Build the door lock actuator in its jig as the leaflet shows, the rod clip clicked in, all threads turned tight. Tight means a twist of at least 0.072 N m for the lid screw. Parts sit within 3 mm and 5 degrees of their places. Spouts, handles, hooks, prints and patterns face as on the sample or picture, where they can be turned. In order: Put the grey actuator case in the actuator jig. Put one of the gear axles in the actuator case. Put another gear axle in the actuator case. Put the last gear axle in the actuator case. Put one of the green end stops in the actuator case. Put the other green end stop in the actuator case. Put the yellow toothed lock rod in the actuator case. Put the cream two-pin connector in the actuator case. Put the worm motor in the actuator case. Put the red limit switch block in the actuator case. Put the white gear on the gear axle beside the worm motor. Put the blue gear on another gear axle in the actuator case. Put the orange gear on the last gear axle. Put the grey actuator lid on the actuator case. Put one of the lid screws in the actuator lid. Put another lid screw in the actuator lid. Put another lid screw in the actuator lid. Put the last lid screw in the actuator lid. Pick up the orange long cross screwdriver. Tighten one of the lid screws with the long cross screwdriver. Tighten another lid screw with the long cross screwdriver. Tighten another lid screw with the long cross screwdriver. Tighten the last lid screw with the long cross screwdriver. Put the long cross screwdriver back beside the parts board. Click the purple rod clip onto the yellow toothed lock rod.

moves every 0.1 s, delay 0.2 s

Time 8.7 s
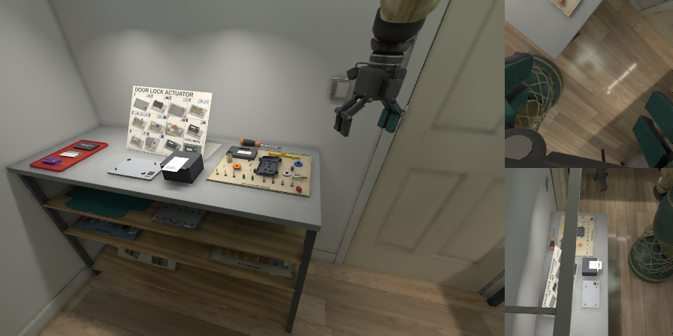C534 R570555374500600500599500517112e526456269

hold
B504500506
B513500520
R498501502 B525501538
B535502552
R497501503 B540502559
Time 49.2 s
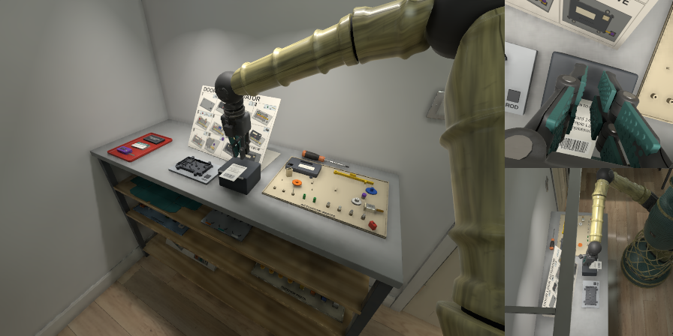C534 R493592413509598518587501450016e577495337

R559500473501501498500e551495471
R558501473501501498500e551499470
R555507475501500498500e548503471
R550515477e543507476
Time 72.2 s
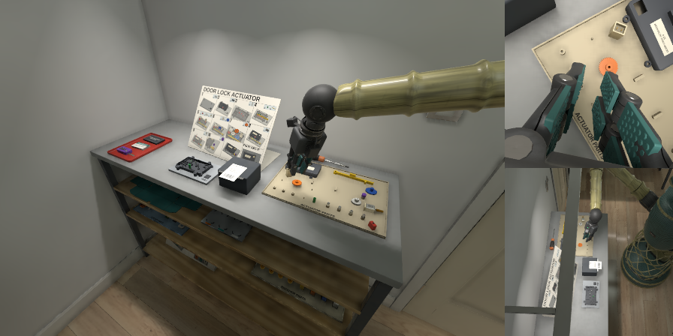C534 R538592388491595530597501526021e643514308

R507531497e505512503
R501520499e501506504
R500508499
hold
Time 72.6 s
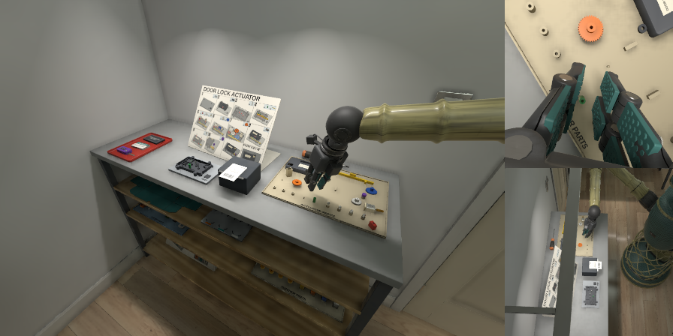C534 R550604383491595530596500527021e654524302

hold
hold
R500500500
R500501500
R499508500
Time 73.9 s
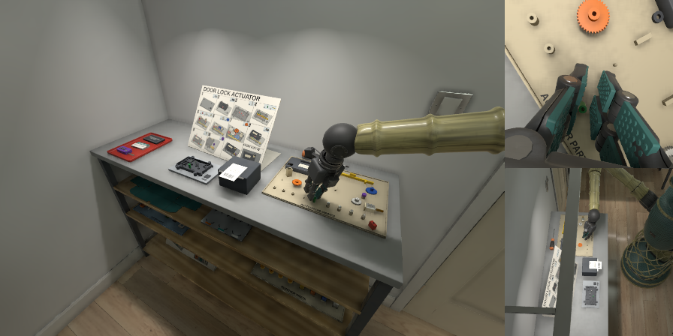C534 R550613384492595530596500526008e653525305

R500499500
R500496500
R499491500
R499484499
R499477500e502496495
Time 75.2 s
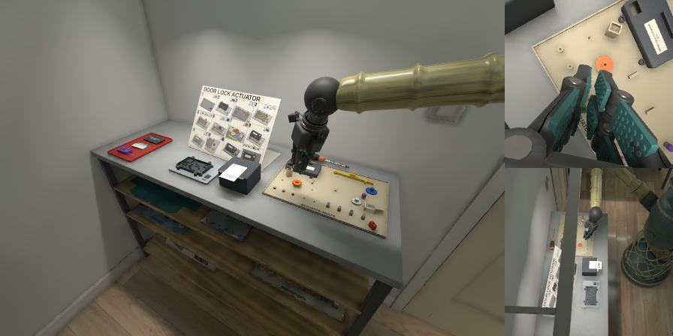C534 R533588391493595529597499526008e637509310

R438500526e443489534
R438501526e442493532
R438501526e442497530
R439500526e443500528
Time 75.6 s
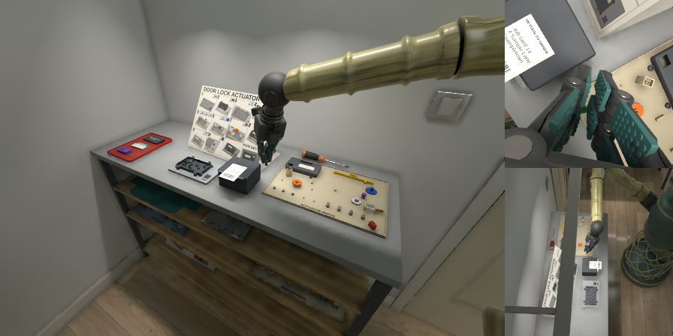C534 R507587402493595529597499526008e612501327

R439500526501500501500e443503526
R438500527e442506524
R439501527501500501500e442509521
R439500527e441512519
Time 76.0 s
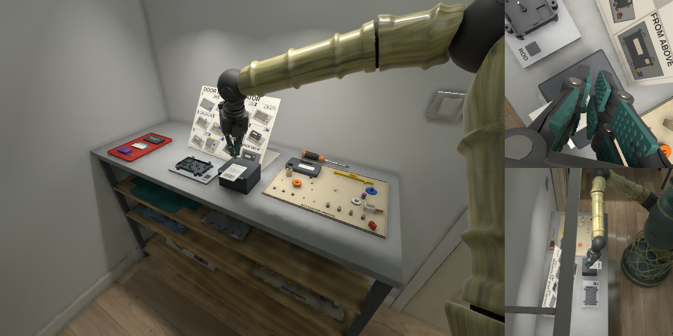C534 R480588413492595529597500526008e586501339

R440500527e441515517
R440501526e440518515
R441508526e440522514
R445517525e444527513
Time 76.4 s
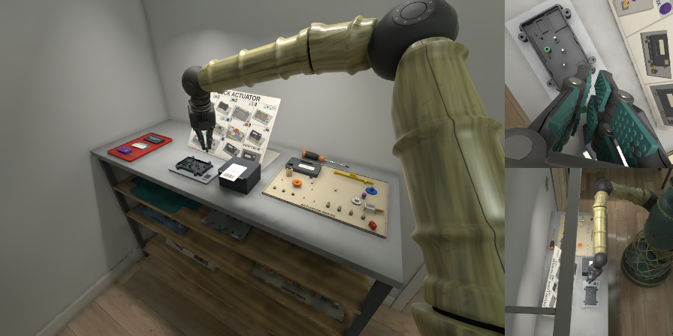C534 R454587425492595529597500526008e559506348

R462530518e461526511
R481539510e480522509
R495534504
R501525502501500501500
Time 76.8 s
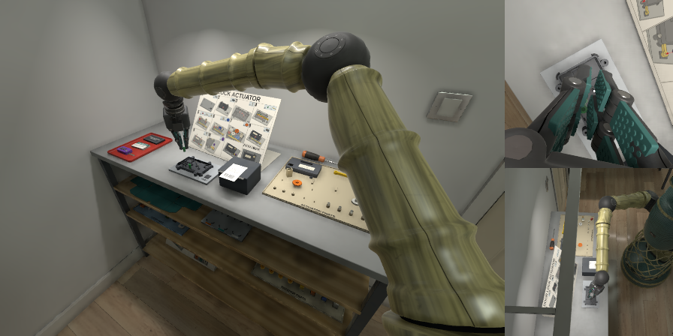C534 R431595434492595529596500526008e536517354

R502514501
R501506500
hold
hold
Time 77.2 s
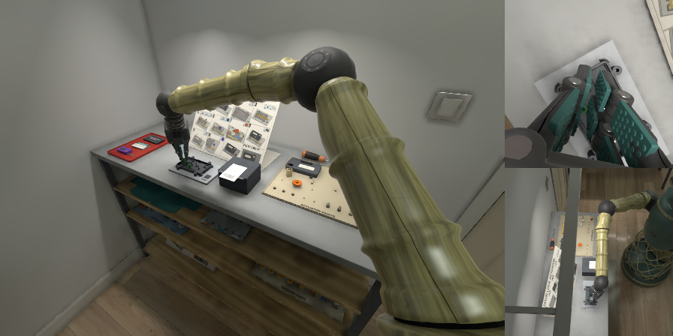C534 R430606435491595530596501526008e534521356

hold
R501503500
R501506500
R500506500
R499505500
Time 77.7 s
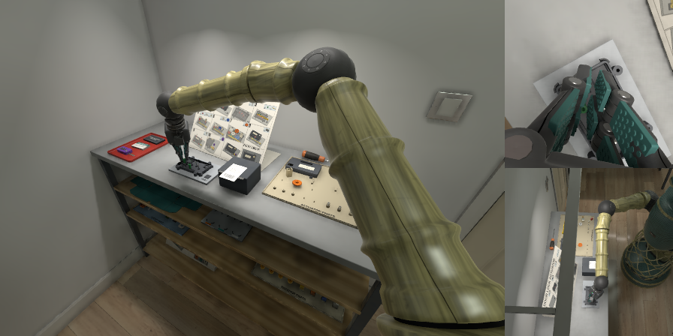C534 R430607435491595530597501526008e534522356

R500504500
R500504500
hold
hold
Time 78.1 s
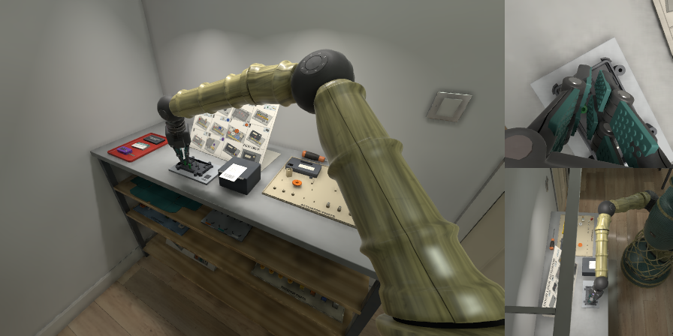C534 R430609435491595530597501526008e534522357

hold
R500505500
R500508501
R500510501e500506503
R500510501501500500500e501505502
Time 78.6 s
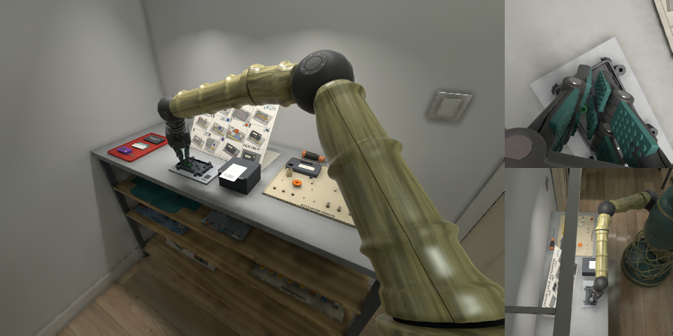C534 R430610435491595530597501526008e533523357

R500508501
hold
hold
R500504501500500500500
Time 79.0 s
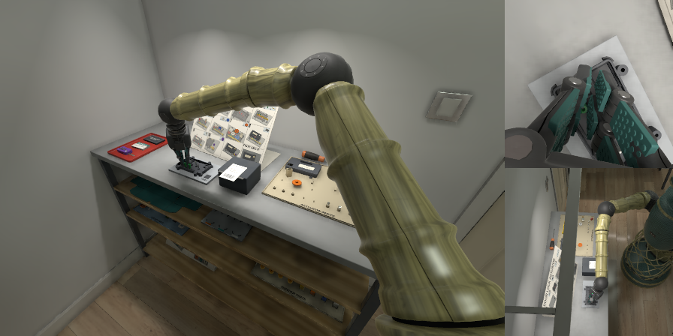C534 R430611436491595530597501526008e533524358

R500501500499500500510
R500500500499500500506
hold
R500498500501500500500
hold
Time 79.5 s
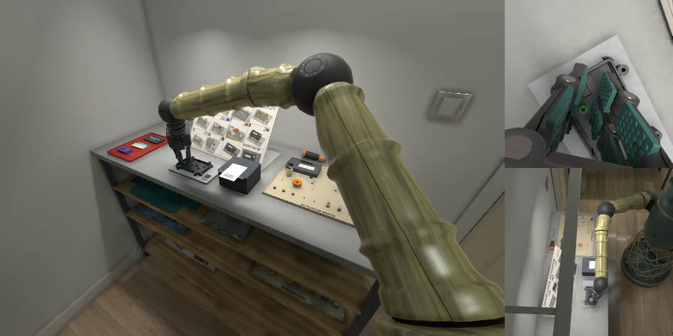C534 R430612435491595529597501526017e534524357

R500495500
R500490500
R500482500
R501475499e503492497
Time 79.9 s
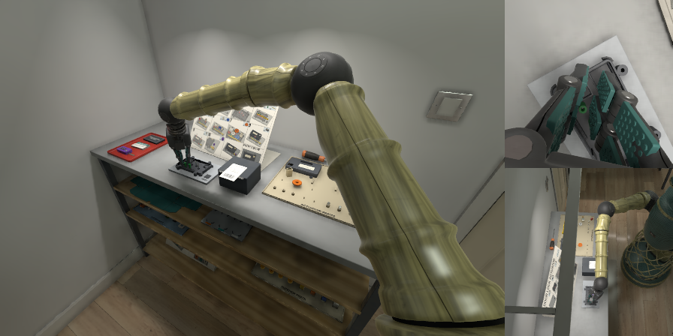C534 R430611435491595530597501526014e534523357

R510464498500501500500e512486495
R523458497499503500500e523479492
R543468494498509502500e539476491
R558486492496515504500e551478490
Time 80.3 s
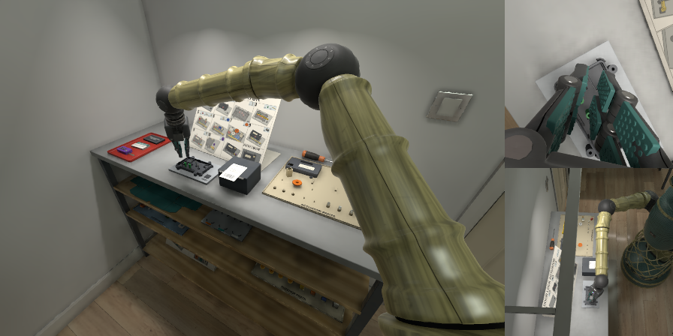C534 R430603435491595530597501526014e536519355

R567498492495521506500e556482490
R568500491494525506500e556485488
R568500490494528506500e553486486
R567501490494530506504e550487484
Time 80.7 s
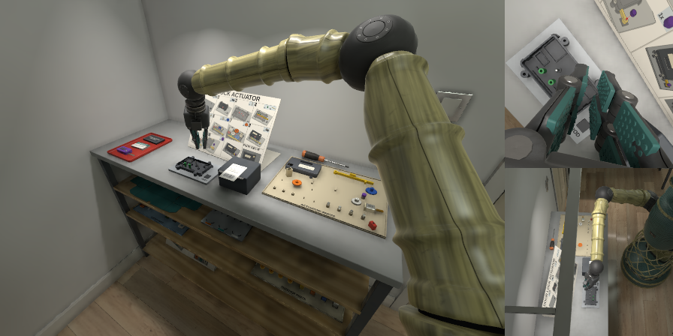C534 R454592432492596527600507505014e556509350

R568501491493532506500e548489482
R569501491492534506500e545490481
R568501491492536505500e543490479
R568500490493537505500e541491478
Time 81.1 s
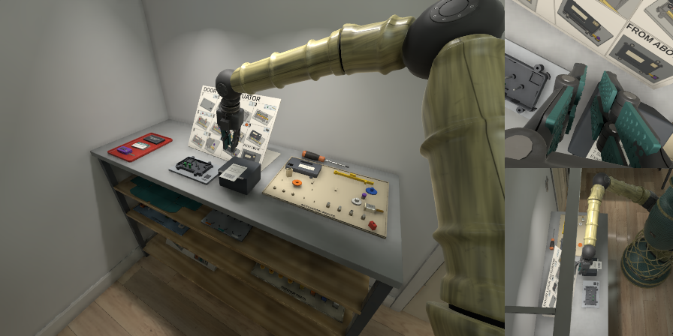C534 R483591428493597522591515462018e578503343

R569501490493537504500e539492477
R569501490493537503500e536493477
R569501491493538503500e534493476
R567500491494537502500e532494476
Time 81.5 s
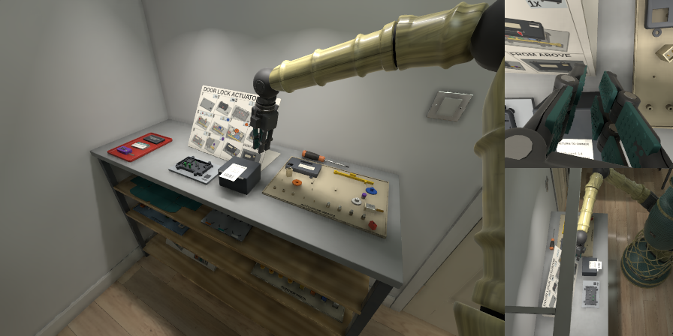C534 R512591424495599515557516419018e597499334

R567500490494535501500e529495476
R568500491495534501500e528496475
R568500491495532500500e527497476
R568500491495530499500e526499477
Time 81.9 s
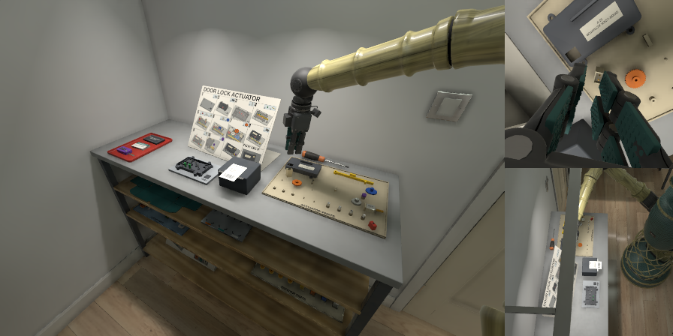C534 R541592420497600508506508401018e611497323

R568500491496528499500e525500477
R568502491497524499500e525502477
R567506491497518499500e526506479
R561513492498512499500e525510483
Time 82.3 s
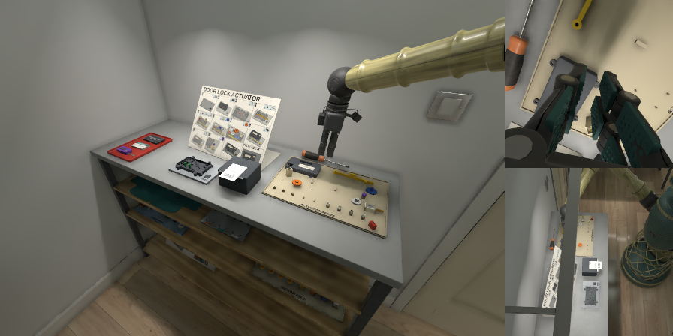C534 R570592416499600503463502407018e624497312

R542526495499507499500e519512493
R522535497e510513503
R508530499e503509507
R502519500e501506506
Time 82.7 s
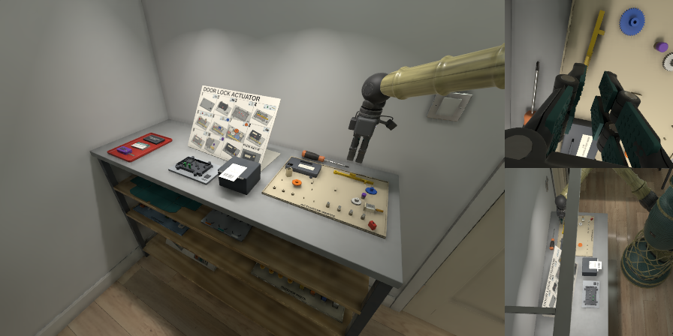C534 R594598413499600500445499416018e634501305

R500508499
hold
hold
R499499500
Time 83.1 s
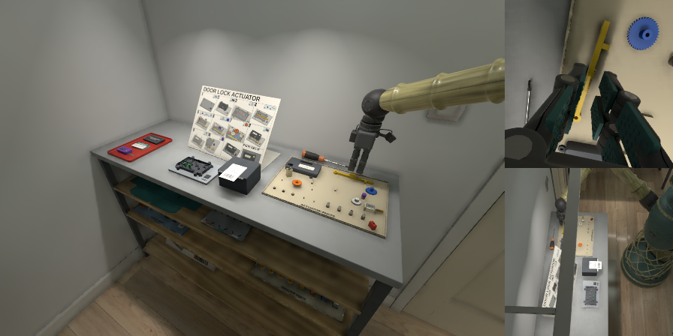C534 R597607412500600500445500416018e636504307

hold
hold
R499499500
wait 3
R498508501
R497515502
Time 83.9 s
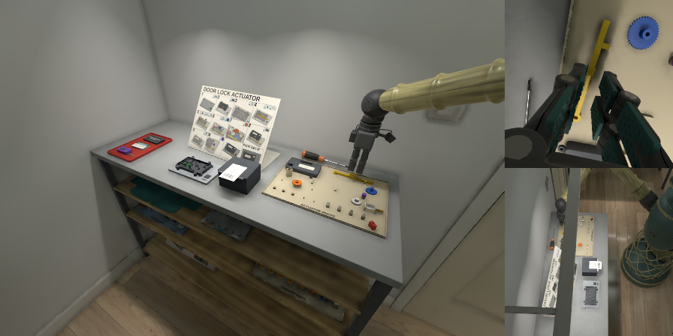C534 R597607412500600500445500416018e635504307

R498517502
R500513501e501506505
R500507499e502505502
R499502499500500500482e501502501
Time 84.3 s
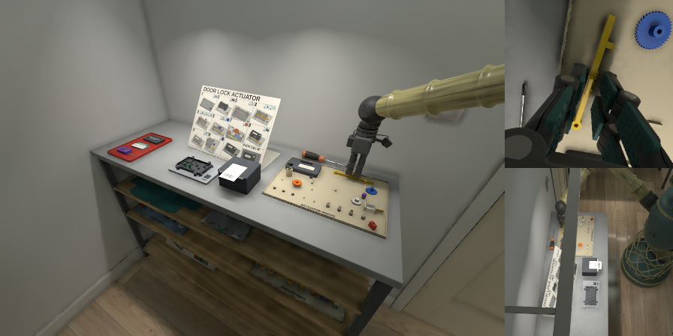C534 R596613413500600500445500416018e634505310

hold
hold
R500500500
R500499500
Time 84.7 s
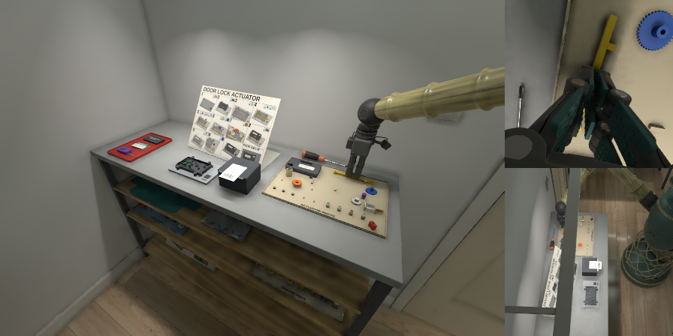C534 R596614413500600500445500416004e635506310

R500496500
R499491500
R499484499
R499476499e500493493
R496463500500498500500e499490490
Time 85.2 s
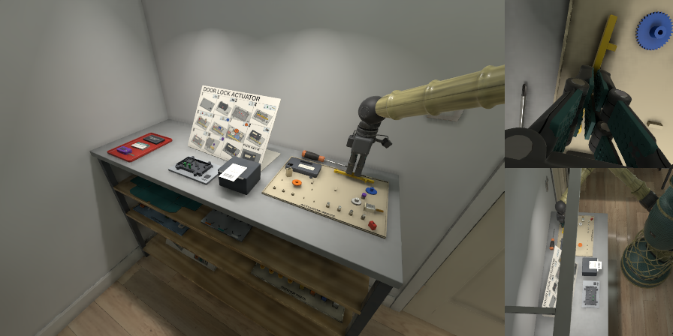C534 R596612413500600500445500416004e635505310

R490452500500495500500e496487490
R472455501500486499500e489487497
R452467502500477499500e483490508
R439482504499469500500e478495518
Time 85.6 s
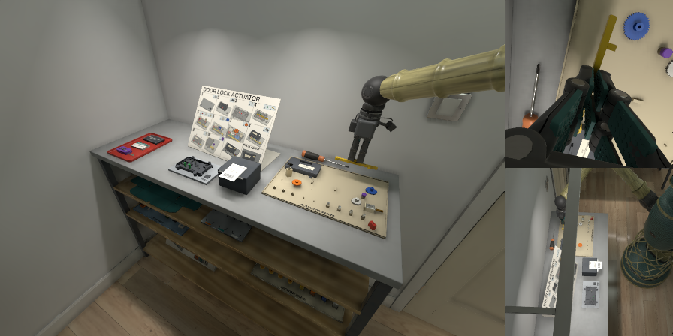C534 R593595413499600500450500413004e634501306

R434494503499465500500e478499523
R433500503500461501500e478503526
R433501503500458501500e477505527
R434500503500457501500e476508528
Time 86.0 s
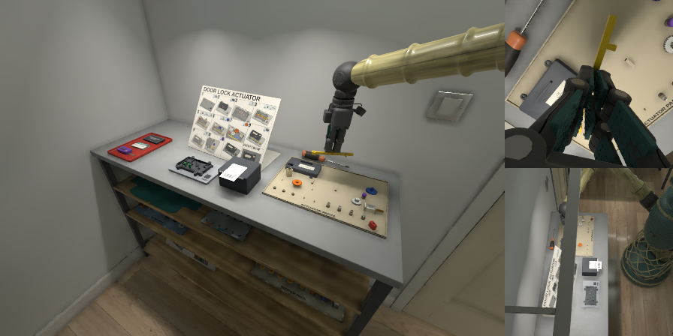C534 R567588415501600500495500400004e625498312

R436500504500456501500e475509528
R437500503500455501500e474509528
R438501503500455501500e473510528
R439501503500455501500e471511528
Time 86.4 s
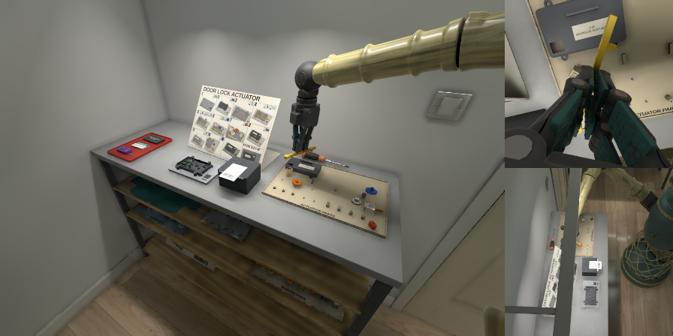C534 R539588416500600500557500418004e614500324

R440500503500456501500e470512527
R440500503500456501500e467513526
R439500503500455500500e464513526
R436501503500455501500e461514525
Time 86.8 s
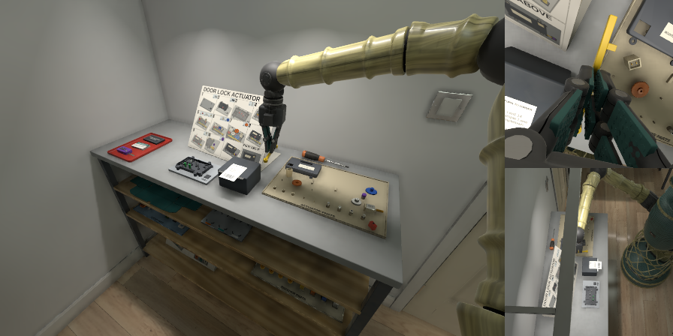C534 R513588418500600500596500471004e601505336

R435500503500456501500e458515524
R434500503500458501500e454516523
R434500503501460500500e451515521
R434501503501463500500e449516518
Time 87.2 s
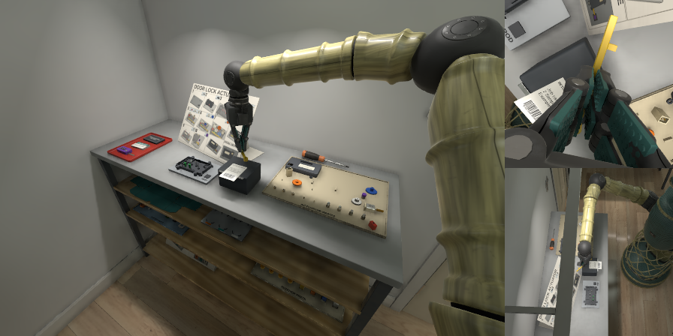C534 R489588419500600499596501529004e584511347

R434501503501467501500e447517516
R436507504500473501500e446518513
R442516503500480501500e448519511
R459530502501489500500e465521509
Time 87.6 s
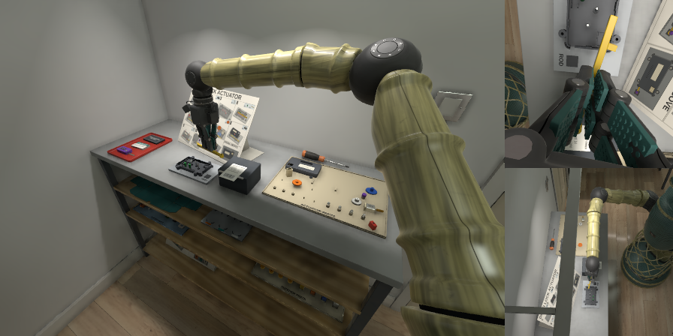C534 R457589421499600499562501579004e561518356

R479539501
R494535501
R500525500
R501512500
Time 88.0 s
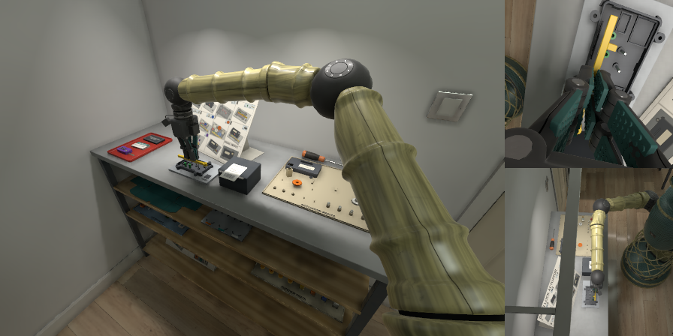C534 R442602421500600499550501587004e544527360

R501505500
hold
hold
hold
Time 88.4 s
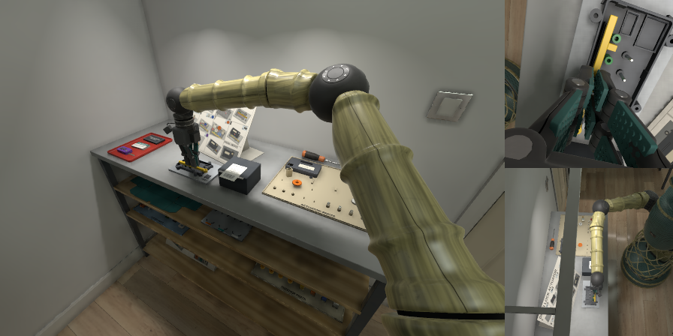C534 R442607421499600500550501587004e544529361

hold
hold
R501500500
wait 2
R500500499
hold
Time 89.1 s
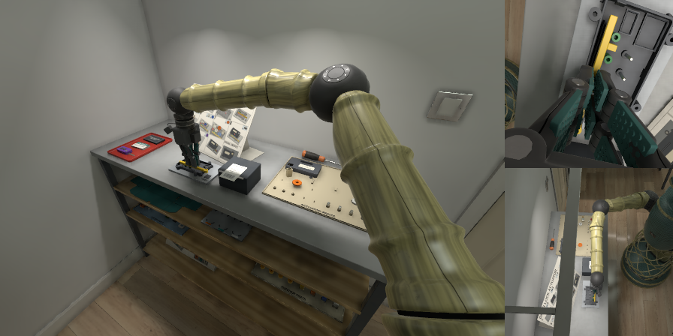C534 R442607421499600500550501587004e544529361

R500500500
R501501500500500501500
R501503499500500502500
R501505499
R501505499
R500504500
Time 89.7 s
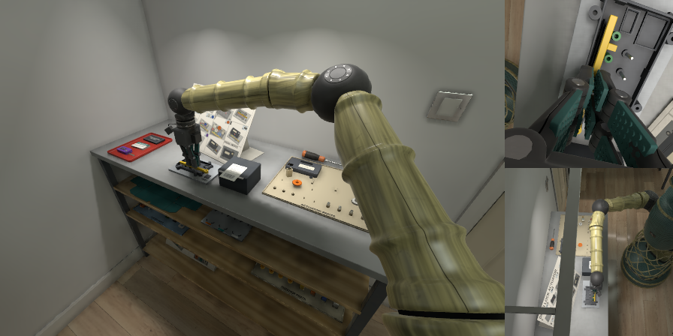C534 R442608421498600500550501586004e546529361

hold
R500502500
R500503499
Re503504502
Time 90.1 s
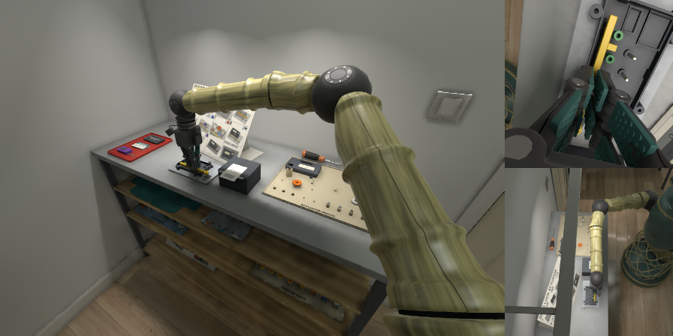C534 R443609421498600499550501586004e546529361

R500505500
hold
hold
hold
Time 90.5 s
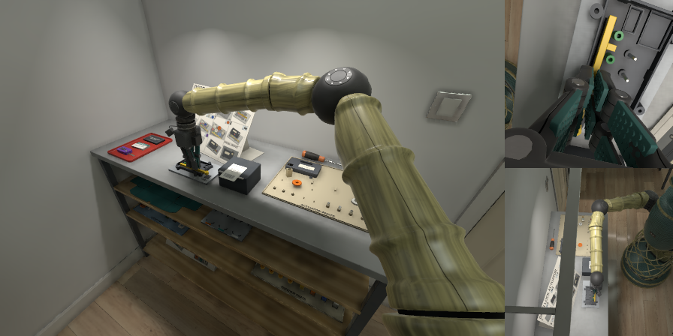C534 R443610421498600500550501587004e546530362

R500500500
R500498500
R500497499
hold
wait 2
